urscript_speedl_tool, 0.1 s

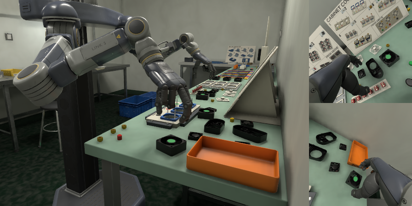R 46 175 547, 0 100 0, 70 0 -72, 72, tips 15 3 124, 24 90 125, 6 90 125, -10 41 66, -21 39 59. L 274 170 1208, 0 100 0, -88 0 48, 72, tips 15 -3 124, 24 -90 125, 7 -91 125, -10 -40 66, -22 -39 60. Base. Camera 267, 0 26 97, 100 0 0

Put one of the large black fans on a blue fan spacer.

speedl(in_tool([-0.056, 0.046, 0.090, 0.08, 0.00, 0.18]), a=5) # right
rq_move(63) # right
set_thumb([0.000, 0.000, 0.000]) # right
set_index([0.000, 0.000, 0.000]) # right
set_middle([0.000, 0.000, 0.000]) # right
set_ring([0.000, 0.000, 0.000]) # right
set_little([0.000, 0.000, 0.000]) # right
speedl(in_tool([0.000, 0.000, 0.000, 0.00, 0.00, 0.00]), a=5) # left
rq_move(61) # left
set_thumb([0.000, 0.000, 0.000]) # left
set_index([0.000, 0.000, 0.000]) # left
set_middle([0.000, 0.000, 0.000]) # left
set_ring([0.000, 0.000, 0.000]) # left
set_little([0.000, 0.000, 0.000]) # left
set_base([0.000, 0.000, 0.00])
